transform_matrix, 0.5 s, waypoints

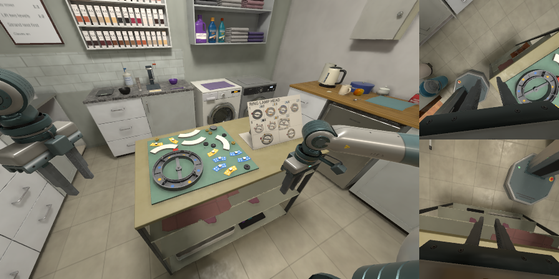R 379 -408 939, 0 0 -100, -17 99 0, 32. L 471 271 1091, 0 0 -100, 94 -34 0, 44. Base. Camera 138 -23 1428, 78 -21 -60, -26 -97 0
right matrix: -0.986 -0.165 -0.001 0.379 -0.165 0.986 0.004 -0.408 0.000 0.004 -1.000 0.939; gripper: 0.032
left matrix: 0.338 0.941 0.001 0.471 0.941 -0.338 0.001 0.271 0.002 0.001 -1.000 1.091; gripper: 0.044
base: 0.000 0.000 0.000

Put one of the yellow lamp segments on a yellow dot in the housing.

right matrix: -0.986 -0.165 -0.001 0.377 -0.165 0.986 0.004 -0.409 0.001 0.005 -1.000 0.940
left matrix: 0.339 0.941 0.003 0.469 0.941 -0.339 0.003 0.270 0.003 0.002 -1.000 1.092
base: 0.015 0.002 0.039
